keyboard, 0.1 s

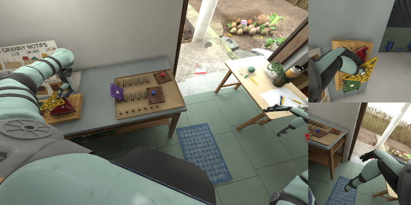R 450 443 176, -42 91 0, 0 0 100, 81, tips 13 -10 103, 18 89 104, 3 90 105. L -500 494 340, -38 14 -92, -11 -99 -11, 2, tips 13 -32 104, 18 -46 105, 3 -47 105. Base. Head 20 54. Camera 618, -2 85 52, 100 3 0

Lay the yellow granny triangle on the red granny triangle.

L> f4 l1 x2
